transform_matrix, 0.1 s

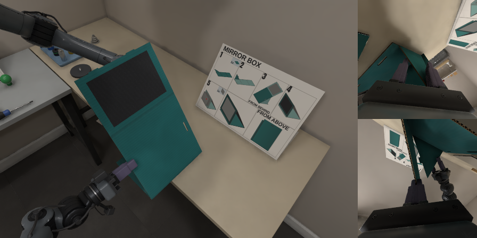R 289 -54 129, 98 22 0, -18 80 -57, 2. L 507 77 70, 24 -78 -57, 68 -28 68, 46. Base. Camera 216 -435 776, 36 54 -76, 83 -55 0
right matrix: 0.124 -0.177 0.976 0.289 -0.554 0.804 0.216 -0.054 -0.823 -0.568 0.002 0.129; gripper: 0.002
left matrix: 0.692 0.680 0.243 0.507 0.554 -0.284 -0.783 0.077 -0.463 0.676 -0.573 0.070; gripper: 0.046
base: 0.000 0.000 0.000

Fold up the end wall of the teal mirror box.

right matrix: 0.134 -0.169 0.976 0.287 -0.600 0.771 0.216 -0.047 -0.789 -0.615 0.001 0.123; gripper: 0.000
left matrix: 0.693 0.679 0.244 0.507 0.555 -0.285 -0.782 0.078 -0.461 0.677 -0.574 0.070
